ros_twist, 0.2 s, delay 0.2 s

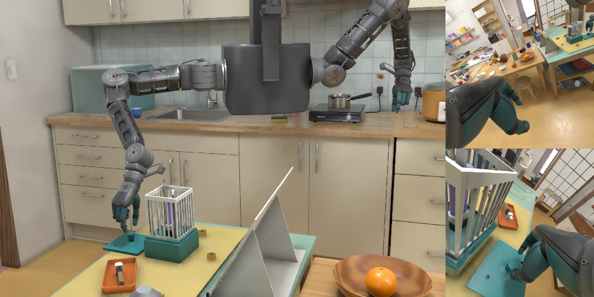R 444 -512 77, -1 1 -100, 87 -49 -1, 22, tips 15 21 125, 15 72 126, 6 44 74, -10 40 66. L -17 546 332, -3 -17 -98, -99 17 0, 23, tips 15 -20 124, 15 -73 125, 7 -43 74, -10 -40 66. Base. Camera 1837 -310 644, -97 7 -23, 8 100 -3

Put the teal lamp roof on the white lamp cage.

right_twist: {linear: {x: -0.002, y: -0.001, z: -0.028}, angular: {x: 0.00, y: 0.00, z: 0.02}}
right_gripper: {position: 0.022}
right_thumb: {thumb_x: 0.000, thumb_y: 0.000, thumb_z: 0.000}
right_index: {index_x: 0.000, index_y: 0.000, index_z: 0.000}
right_middle: {middle_x: 0.000, middle_y: 0.000, middle_z: 0.000}
right_ring: {ring_x: 0.000, ring_y: 0.000, ring_z: 0.000}
left_twist: {linear: {x: 0.000, y: 0.000, z: 0.000}, angular: {x: 0.00, y: 0.00, z: 0.00}}
left_gripper: {position: 0.023}
left_thumb: {thumb_x: 0.000, thumb_y: 0.000, thumb_z: 0.000}
left_index: {index_x: 0.000, index_y: 0.000, index_z: 0.000}
left_middle: {middle_x: 0.000, middle_y: 0.000, middle_z: 0.000}
left_ring: {ring_x: 0.000, ring_y: 0.000, ring_z: 0.000}
cmd_vel: {linear: {x: 0.000, y: 0.000}, angular: {z: 0.00}}
